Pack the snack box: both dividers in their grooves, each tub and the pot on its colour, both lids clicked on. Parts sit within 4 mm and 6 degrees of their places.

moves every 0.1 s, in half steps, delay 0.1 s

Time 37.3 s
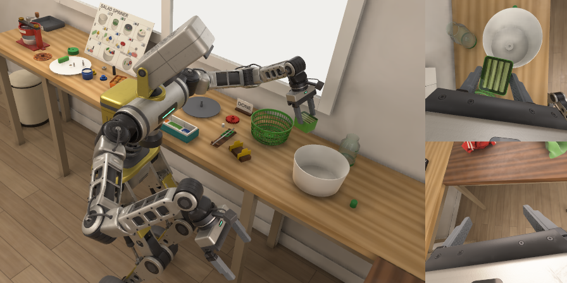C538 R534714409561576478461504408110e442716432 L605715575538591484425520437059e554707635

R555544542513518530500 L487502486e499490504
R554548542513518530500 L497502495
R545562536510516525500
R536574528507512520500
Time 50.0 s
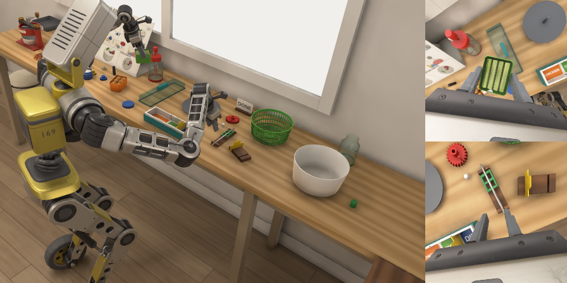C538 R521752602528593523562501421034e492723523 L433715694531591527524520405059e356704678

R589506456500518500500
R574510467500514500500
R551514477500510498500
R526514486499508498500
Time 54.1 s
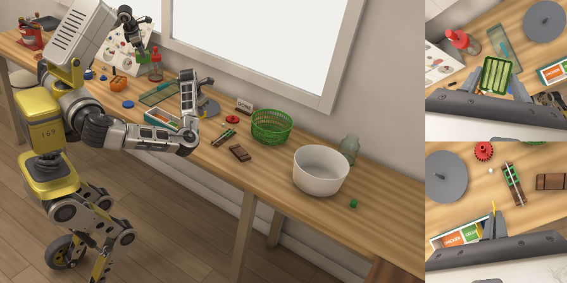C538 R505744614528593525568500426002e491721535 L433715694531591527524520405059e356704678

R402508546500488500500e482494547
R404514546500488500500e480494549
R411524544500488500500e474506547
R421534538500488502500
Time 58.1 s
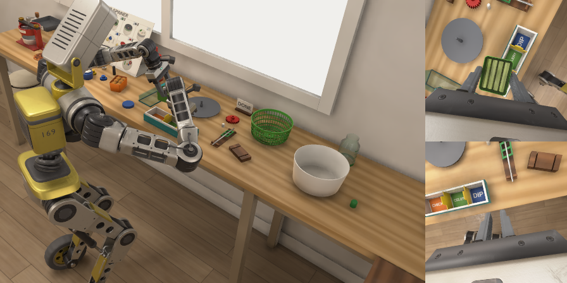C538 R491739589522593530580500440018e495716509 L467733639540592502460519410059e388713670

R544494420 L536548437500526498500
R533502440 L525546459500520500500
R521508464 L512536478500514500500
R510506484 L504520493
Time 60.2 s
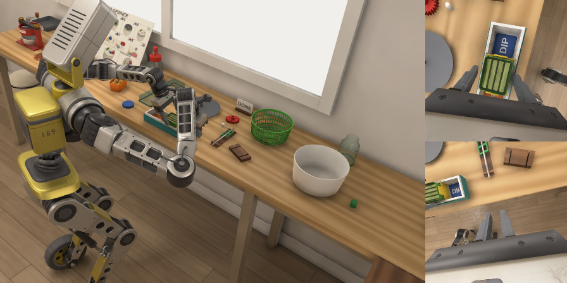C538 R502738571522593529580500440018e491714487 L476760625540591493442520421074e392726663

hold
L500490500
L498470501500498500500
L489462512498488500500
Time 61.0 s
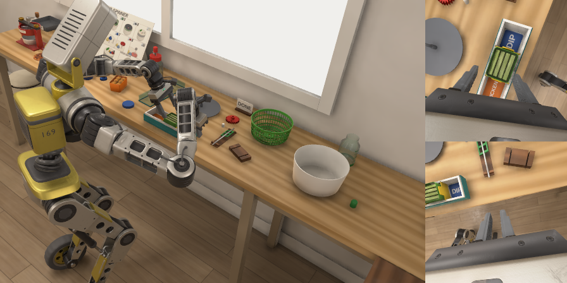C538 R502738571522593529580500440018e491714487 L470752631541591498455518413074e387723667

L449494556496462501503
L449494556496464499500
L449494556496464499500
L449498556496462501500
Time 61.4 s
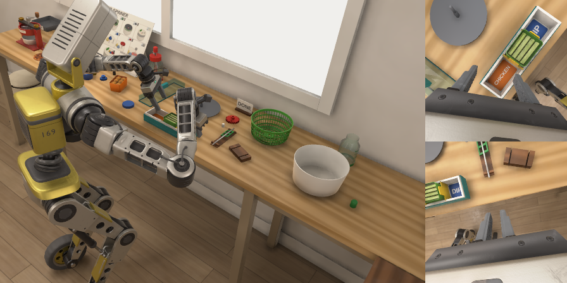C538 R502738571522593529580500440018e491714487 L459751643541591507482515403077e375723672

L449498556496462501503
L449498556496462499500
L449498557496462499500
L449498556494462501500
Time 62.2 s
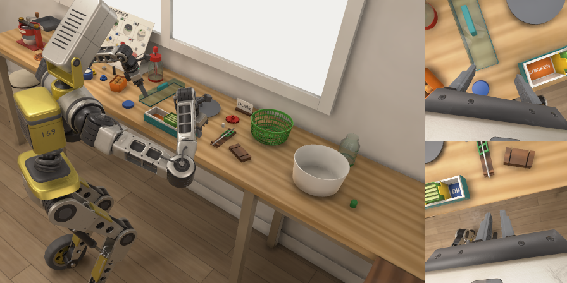C538 R502738571522593529580500440018e491714487 L435750668533592522539508408083e350719675

L447500555496462501500
L447500555496462499500
L447500555496462499500
L447500555496462501500
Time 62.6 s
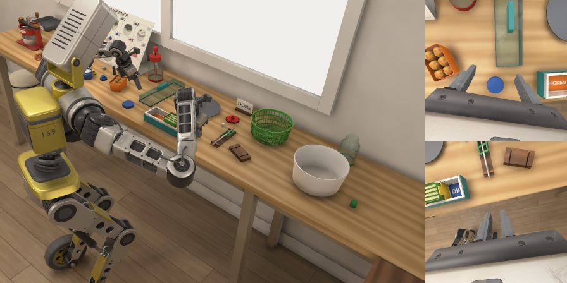C538 R502738571522593529580500440018e491714487 L423750680526592528564504424083e339715674

L448502553496464501500
L448502553496464499500
L447502555496462499500
L448506553496462501500
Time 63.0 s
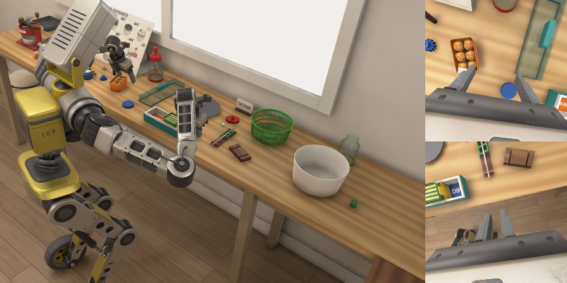C538 R502738571522593529580500440018e491714487 L411750692518593531584502445083e330710672

L451506550496464501500
L459508541496470499500
L471512528498480500500
L484510515500488500500
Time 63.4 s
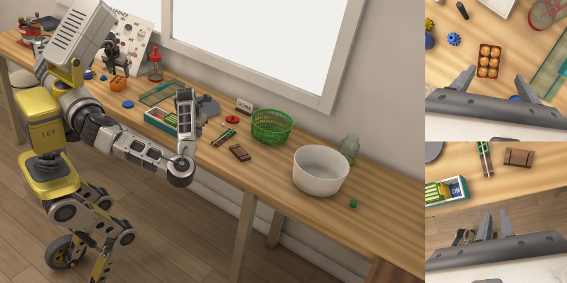C538 R502738571522593529580500440018e491714487 L402751702511594531594500467083e325707670

hold
hold
L500504500
L499518506500502502500
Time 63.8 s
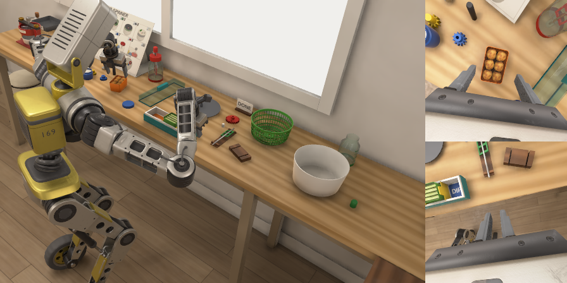C538 R502738571522593529580500440018e491714487 L399753705509595532597500475083e324706670

L497532512500504502496
L501538515
L501538515500502500500
L501536511
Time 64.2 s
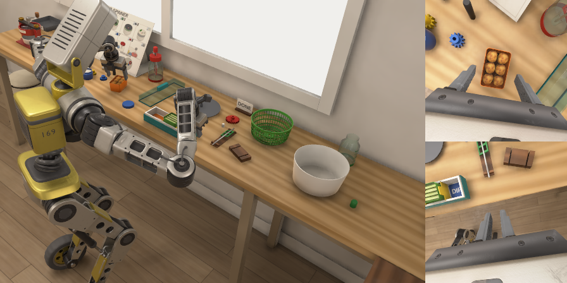C538 R502738571522593529580500440018e491714487 L398757707508595531596500473083e324708670

L502528509
L502516507500500500496
hold
L500500500500500500495
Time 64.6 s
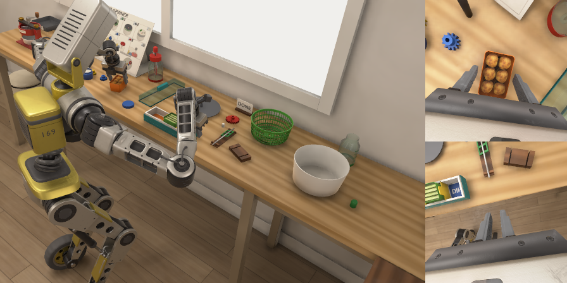C538 R502738571522593529580500440018e491714487 L399765709509595531596500472075e325710670

hold
L500500500500500500496
hold
L500500500500500500496
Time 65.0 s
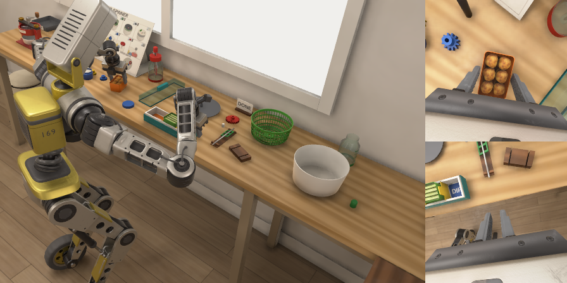C538 R502738571522593529580500440018e491714487 L399765709509595531596500472066e325710670

hold
L500500500500500500496
hold
L500500500500500500496
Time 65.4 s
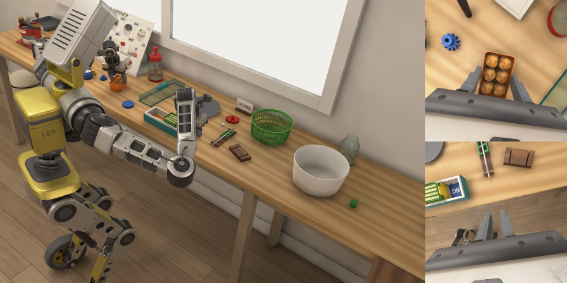C538 R502738571522593529580500440018e491714487 L399765709509595531596500472059e325710670

hold
hold
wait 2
L500484498500506500500
L503466497500512500500
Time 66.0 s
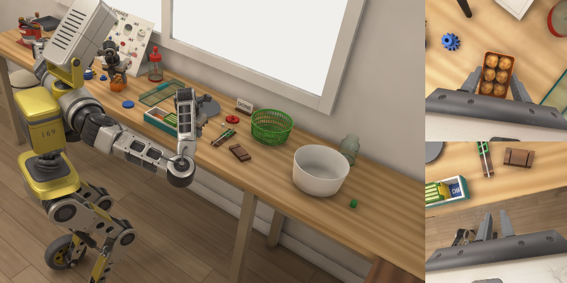C538 R502738571522593529580500440018e491714487 L399765709509595531596500472058e325710670

L508454492500520500500
L514448483500530500500
L523450475500536500500
L529458466500538500500
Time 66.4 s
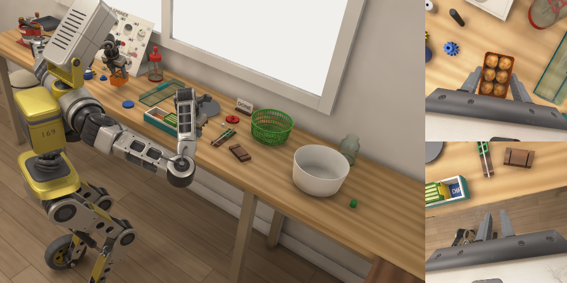C538 R502738571522593529580500440018e491714487 L401754706514595529589501454058e324707670

L534466461500536500500
L538472456500536500500
L538476454500536500500
L539482452500538500500
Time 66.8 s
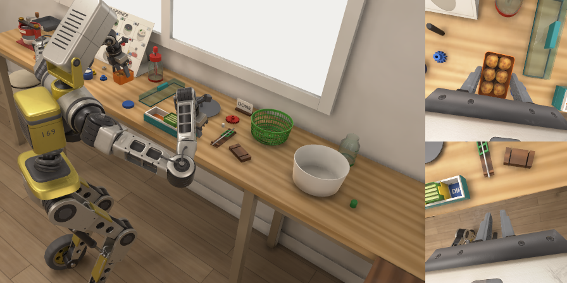C538 R502738571522593529580500440018e491714487 L409747697522595524572501431058e327708671

L541484452500538500500
L541488452500536500500
L541490450498536500500
L540492448498536500500
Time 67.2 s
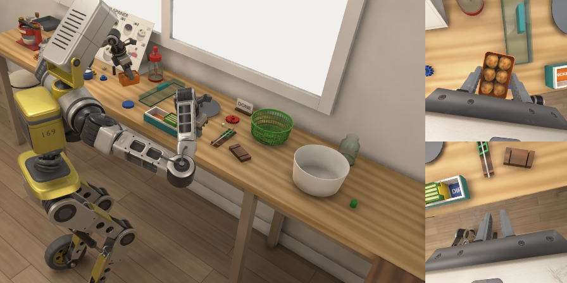C538 R502738571522593529580500440018e491714488 L418744687527595517550501413058e333711673

L539494450500536500500e533508508
L539496450500538500500
L539496450500538500500
R500500500 L539496450500536500500
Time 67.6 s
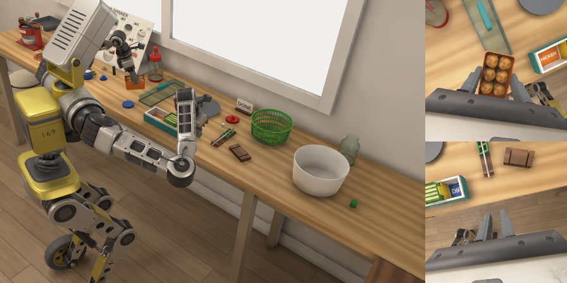C538 R502738571522593529580500440018e491714488 L426743677530595509526501404058e341713675

L539498450500536500500
L539498450498536500500
L539498450498536500500
L539498450500536498500
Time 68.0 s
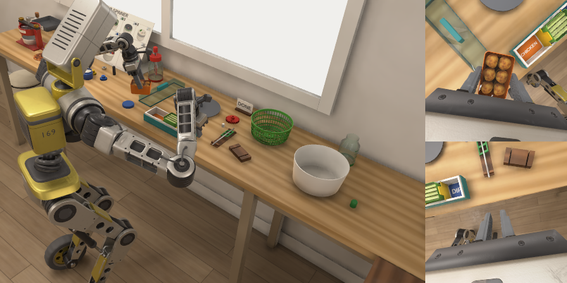C538 R502738571522593529580500440018e491714488 L436742664531595499495500400058e351716676

L539498450500536498500
L537500449500538500500
L537500449500538500500
L537500449500536500500
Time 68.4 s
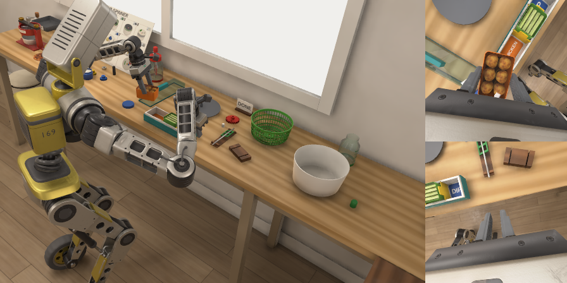C538 R502738571522593529580500440018e491714488 L444742653530595490466501406058e362718675

L537504451500534500500
L533506457500532500500
L523510466500526500500
L513510479500516498500
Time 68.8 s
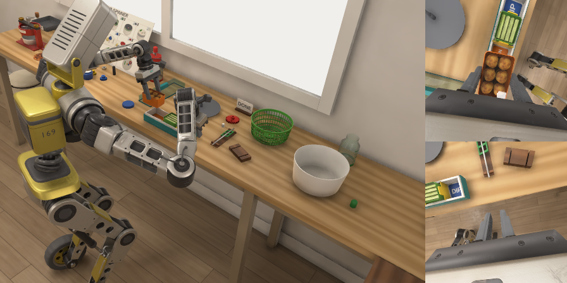C538 R502738571522593529580500440018e491714488 L452743644527595483445501416058e374720673

L506506491500508498500
L502502499
hold
hold
L513508491500500502500
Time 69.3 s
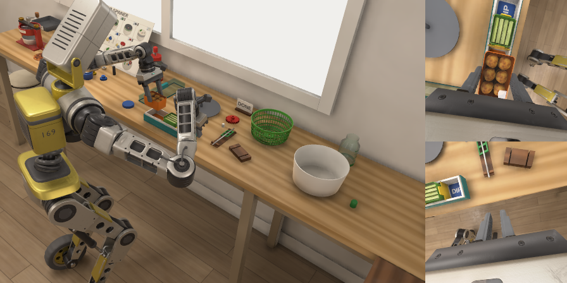C538 R502738571522593529580500440018e491714488 L454745641526595482439501421058e376721672

L523518483498500501500
L520536484
L511550490
L505552495
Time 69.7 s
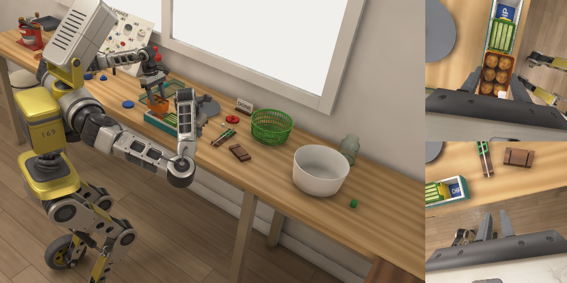C538 R502738570522593529580500440018e491714488 L457749638525595481439500421058e379723670

L502546499
L500536500
L500524500
L500512500
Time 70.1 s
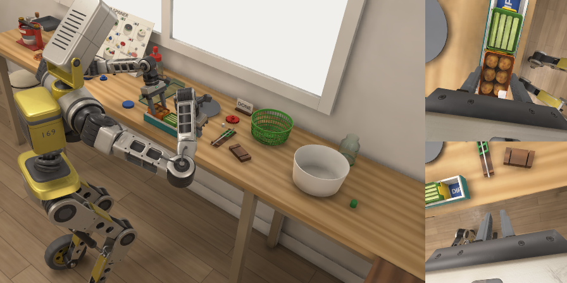C538 R502738571522593529580500440018e491714488 L458759638525595481439500421058e378727669

hold
hold
L500502502500500502516
hold
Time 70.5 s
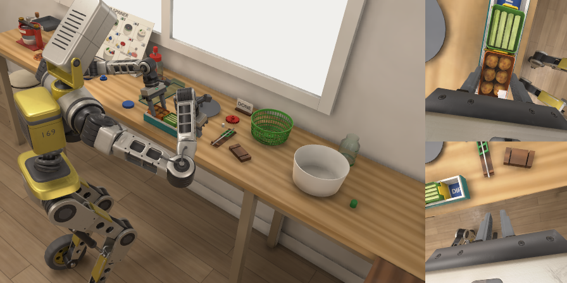C538 R502738570522593529580500440018e491714487 L458761638525595480439500421058e377728669

L500502500500500500500
hold
L500490500
L500472500
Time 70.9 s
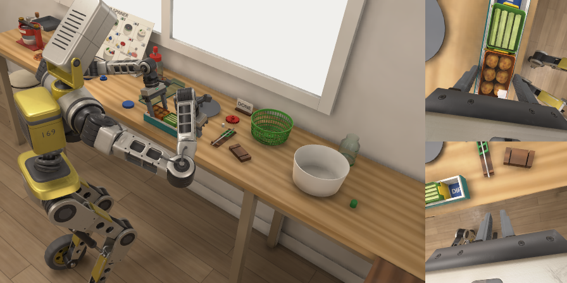C538 R502738571522593529580500440018e491714488 L458761638525595480439500421074e377728669

L487464509500492500500
L466468529500478500500
L452476546500470500500
L442484554500466500500
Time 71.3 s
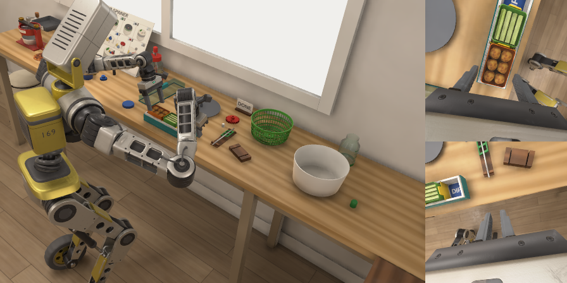C538 R502738571522593529580500440018e491714488 L453754642527595483448500415074e374725671

L437490555500464500500
L437492557500464498500
L439494557500464498500
L437496557500464500500
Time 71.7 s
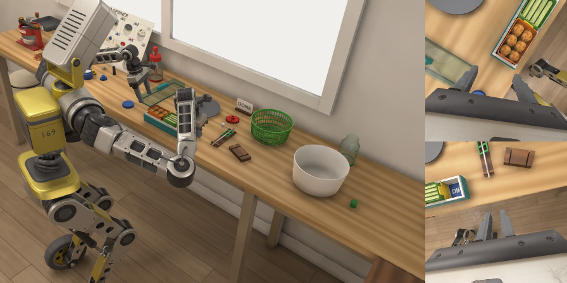C538 R502738571522593529580500440018e491714487 L439752654532594492473501404074e357722674

L437496557500464500500
L437496557500464500500
L437496557500466500500
L435496556500466500500
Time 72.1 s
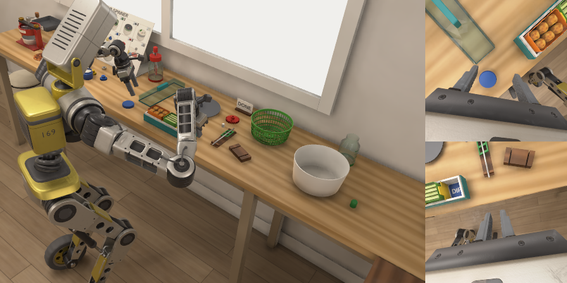C538 R502738571522593529580500440018e491714487 L425751667533594501501501400074e339716674

L435498556500464500503
L437498557500464500500
L437498557500464500500
L435498556500464500500
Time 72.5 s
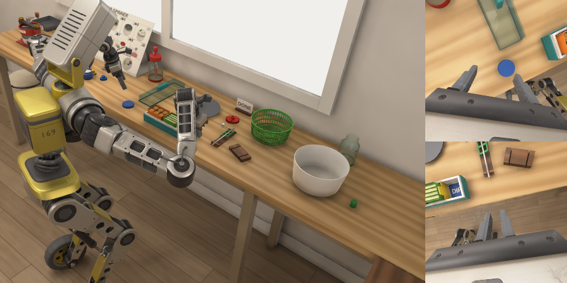C538 R502738571522593529580500440018e491714487 L410750679532594510528501404077e322705669

L434498558500464500500
L434498558500464500500
L435498556500464498500
L433500556502464499500
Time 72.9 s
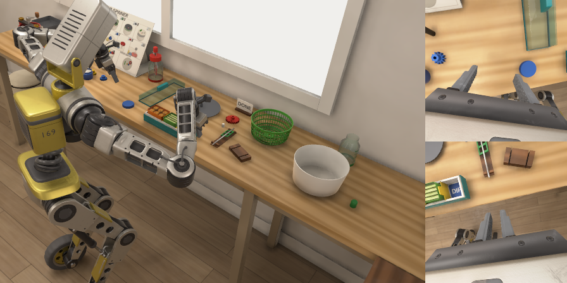C538 R502738571522593529580500440018e491714487 L397750691529594517551500414077e312693662

L433500556502464500500
L435500556500464500500
L435500556500466500500
L433500556500466500500
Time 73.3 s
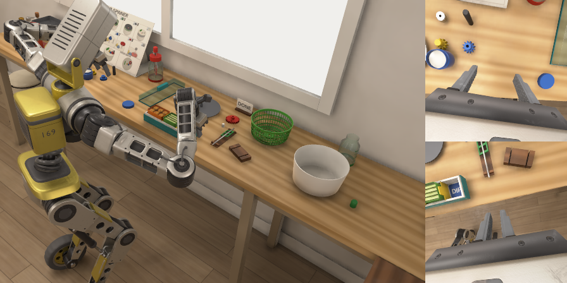C538 R502738571522593529580500440018e491714487 L380749704523594526575500434077e306685656

L433500556500464500500e489492487
L433502556500464500500
L435504554500464500500
L436506550500466500500
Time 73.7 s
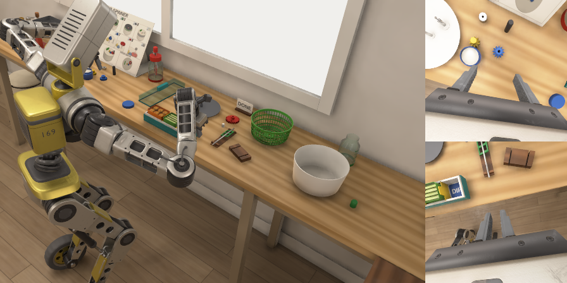C538 R502738571522593529580500440018e491714487 L365750717516594531590499457077e304682653

L446508542502472500500
L464510530502480500500
L482510516500488500500
hold
